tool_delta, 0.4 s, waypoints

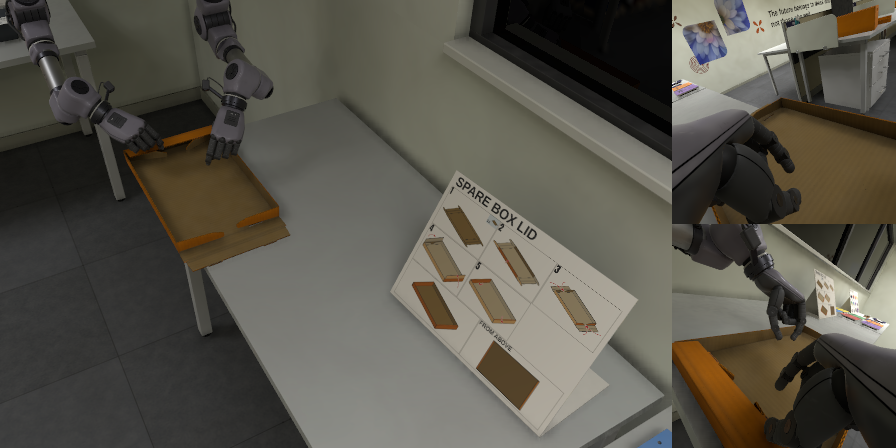R -486 981 1439, 38 91 17, 81 -24 -53, 17, tips 15 25 124, 23 71 126, 5 44 74, -11 40 66, -27 38 59. L -317 974 1374, -34 93 -13, -5 12 99, 7, tips 15 -31 123, 22 -62 124, 5 -43 74, -11 -40 66, -27 -38 59. Camera 1786, 0 66 75, 100 0 0

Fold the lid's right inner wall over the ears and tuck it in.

R499497504500500500516t497484501i501501500m500500500r500500500l500500500 L535581492500499482507t499504501i501496501m500500501r500500501l500500500
